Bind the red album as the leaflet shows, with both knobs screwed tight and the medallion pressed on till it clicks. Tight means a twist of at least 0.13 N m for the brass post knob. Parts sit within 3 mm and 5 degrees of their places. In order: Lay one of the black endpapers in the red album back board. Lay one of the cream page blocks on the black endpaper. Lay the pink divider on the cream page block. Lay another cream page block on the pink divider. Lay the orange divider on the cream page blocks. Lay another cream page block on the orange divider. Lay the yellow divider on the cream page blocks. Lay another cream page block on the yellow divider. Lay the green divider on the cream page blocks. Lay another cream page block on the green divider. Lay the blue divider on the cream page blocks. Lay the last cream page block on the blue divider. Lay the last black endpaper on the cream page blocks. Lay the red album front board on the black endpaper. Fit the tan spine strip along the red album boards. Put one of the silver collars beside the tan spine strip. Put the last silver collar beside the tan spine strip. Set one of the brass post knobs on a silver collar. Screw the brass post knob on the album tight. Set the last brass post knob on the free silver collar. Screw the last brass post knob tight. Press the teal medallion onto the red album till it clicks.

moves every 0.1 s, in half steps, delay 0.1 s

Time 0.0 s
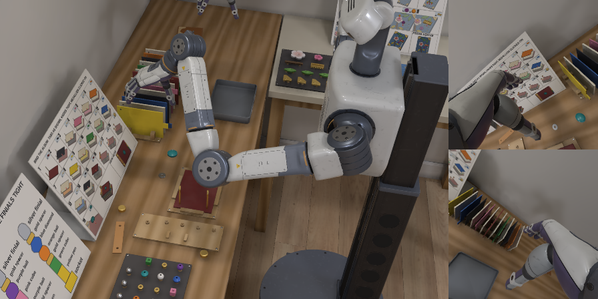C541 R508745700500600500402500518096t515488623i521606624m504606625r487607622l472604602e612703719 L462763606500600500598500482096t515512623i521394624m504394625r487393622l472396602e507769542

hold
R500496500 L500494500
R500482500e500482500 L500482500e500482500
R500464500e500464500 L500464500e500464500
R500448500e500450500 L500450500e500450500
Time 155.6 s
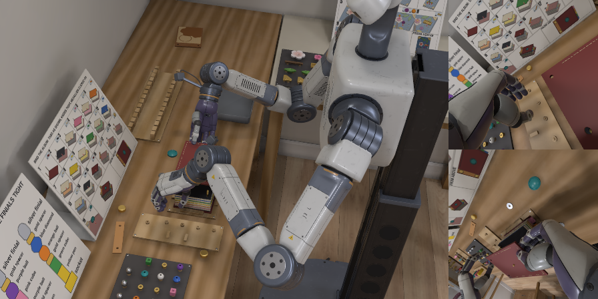C541 R493797599488515402488598516000t517544622i521558625m504556624r488554621l473556609e578798654 L480805546500600500598500482031t515476625i521430626m504430626r488430622l472428610e544775470

R500522498512498501500
R500518498508498501500
R500518500
R500518500
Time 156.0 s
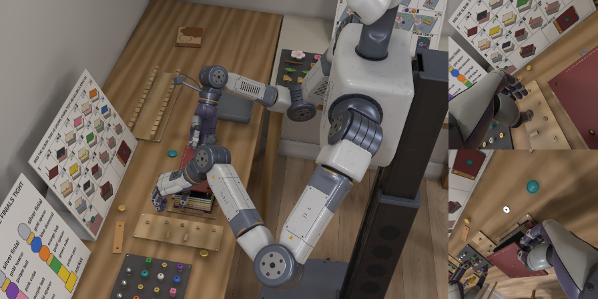C541 R493801599489522403487596523000t517543622i521558625m504556624r488554621l473556609e577797654 L480805546500600500598500482031t515476625i521430626m504430626r488430622l472428610e544775470

R500518500
R500514500
hold
hold
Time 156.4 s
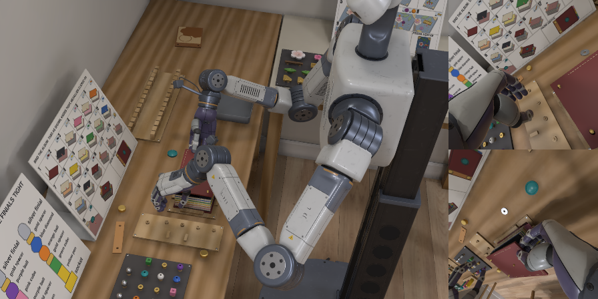C541 R493804599490522403487596523000t517543622i521558625m504556624r488554621l473556609e578798654 L480805546500600500598500482031t515476625i521430626m504430626r488430622l472428610e544775470

R500500500
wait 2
R500502500t498522489i499481492m500495498r500498499
R500506500t498515494i500487495m500497499
R500506500505500492500t499505498i501495498m500499499r500499500
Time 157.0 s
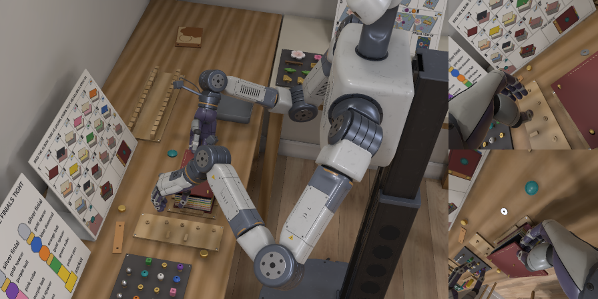C541 R493805599490522403487596523000t516543622i519558625m504556624r488554621l473556609e579798654 L480805546500600500598500482031t515476625i521430626m504430626r488430622l472428610e544775470

R500504498509500485500t501500500i501501500m500501500r500501500l500501500
R498500498512498475500t500500499l500502500
R498500500515496471500e451476512
R501498514512496477500e459472531
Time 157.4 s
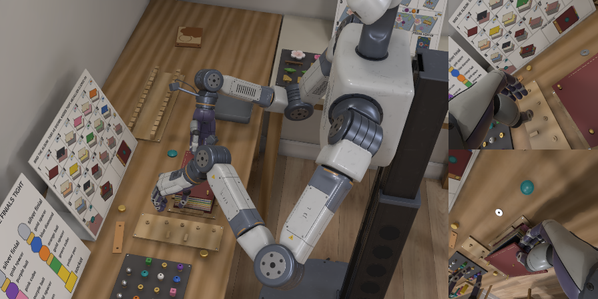C541 R493805599493529404498596529003t517541622i520559625m504558624r488556622l473558609e575797654 L480805546500600500598500482031t515476625i521430626m504430626r488430622l472428610e544775470

R503498532507498487500e482478543
R507486557496500496500e505478561
R508472569490504503500e522482566
R512464571490512517500t500497501r500504500l500504500
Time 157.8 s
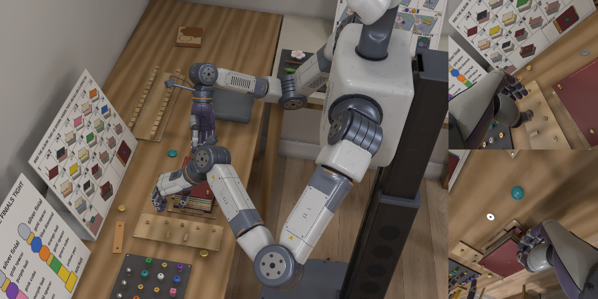C541 R494804606496532405505595531001t516542622i520559625m504557624r488555621l473558609e570792661 L480805546500600500598500482031t515476625i521430626m504430626r488430622l472428610e544775470

R515466563497522530500t499495502m500501500
R516468552505530541500t499494503m500502501r500504500
R516472544510536547500t499495502
R519476540514538549500i501500501
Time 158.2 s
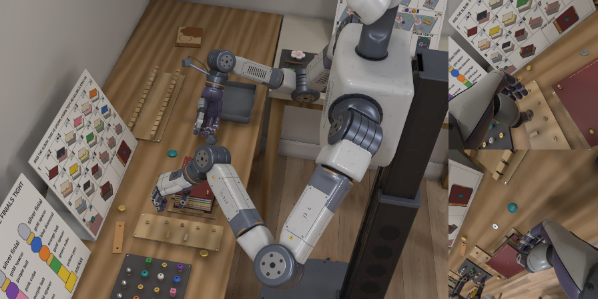C541 R496797618475528407490594531007t515537624i520559625m504559625r488559621l473562609e582792671 L480805546500600500598500482031t515476625i521430626m504430626r488430622l472428610e544775470

R519476540514540549500
R517476540512540551500
R515476539512540551500t500499500i500501500r500501500
R515478539514534549500
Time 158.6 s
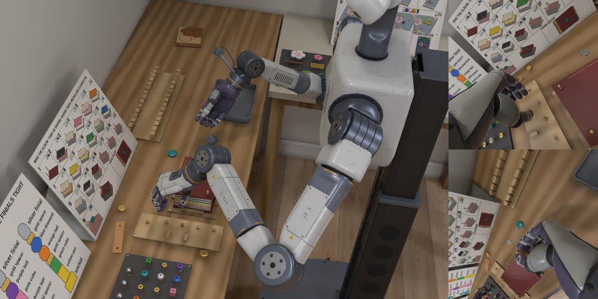C541 R498792626444522420469584545009t515535624i521559626m504559625r488560621l473562609e603796671 L480805546500600500598500482031t515476625i521430626m504430626r488430622l472428610e544775470

R515480537518526544500t500498500m500502500r500501500l500501500
R513486535527504532500t500499500i500501500
R509488531534482521500t500498500i500502500m500502500r500502500l500502500
R505492533543466514500
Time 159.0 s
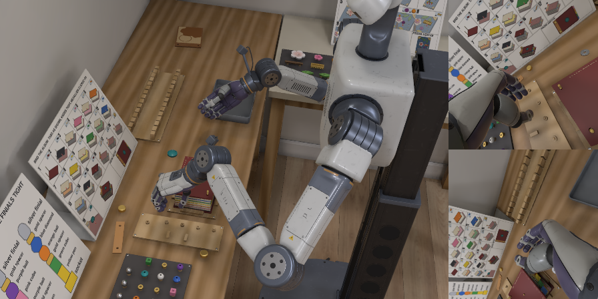C541 R500788634432518429452563561013t515533624i521561626m504561625r488561621l473563609e620795669 L480805545500600500598500482031t515476625i521430626m504430626r488430622l472428610e544775470

R505494531545458508500t500498500i500502500m500502500r500502500l500502500
R508494529548456506500
R508492525546456506500t500498500i500502500m500502500r500502500l500502500e479408609
R506492525548454506500e476404598
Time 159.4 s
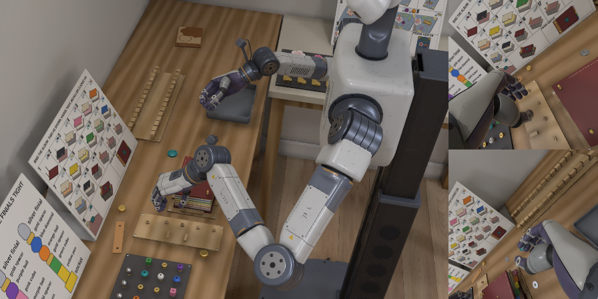C541 R502788639450536421434543561016t515531624i521562626m504563625r488563621l473565609e619784685 L480805546500600500598500482031t515476625i521430626m504430626r488430622l472428610e544775470

R506492525546454506500t500498500i500502500m500502500r500502500l500502500e475406584
R506492525546456506500
R508492525548456506500t500498500i500502500m500502500r500502500l500502500
R508492523548456506500
